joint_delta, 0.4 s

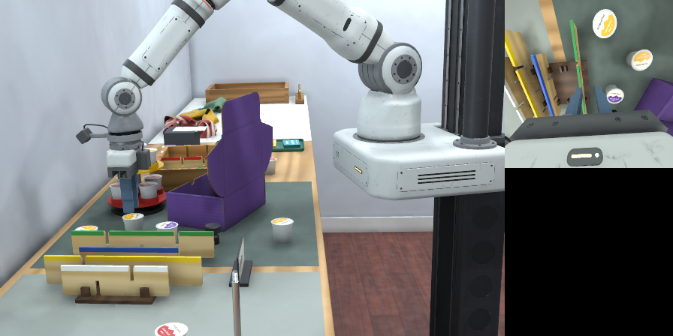R joints -12 50 87 0 44 28, 660 121 114, 0 -1 -100, -27 -96 1, 24. Torso joints 583. Base. Camera 619 1427 509, -16 -96 -25, -98 17 -3

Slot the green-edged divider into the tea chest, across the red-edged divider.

R486534472506491512500 B500500500
